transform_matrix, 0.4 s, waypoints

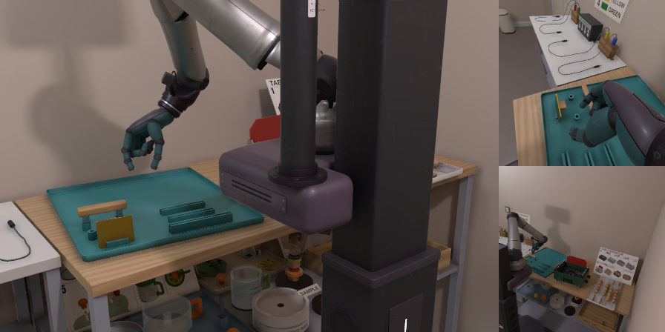R 461 170 169, -37 26 -89, 69 72 -7, 24, tips 15 20 124, 15 74 125, 6 44 74, -10 41 66, -21 39 60. Base. Camera -650 665 520, 78 -56 -29, -59 -81 -1
matrix: -0.623 0.691 -0.367 0.461 0.644 0.719 0.261 0.170 0.444 -0.073 -0.893 0.169; gripper: 0.024; thumb: 0.015 0.020 0.124; index: 0.015 0.074 0.125; middle: 0.006 0.044 0.074; ring: -0.010 0.041 0.066; little: -0.021 0.039 0.060
base: 0.000 0.000 0.000

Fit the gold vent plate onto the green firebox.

matrix: -0.815 0.285 -0.504 0.454 0.243 0.959 0.148 0.234 0.525 -0.001 -0.851 0.148; middle: 0.006 0.044 0.073
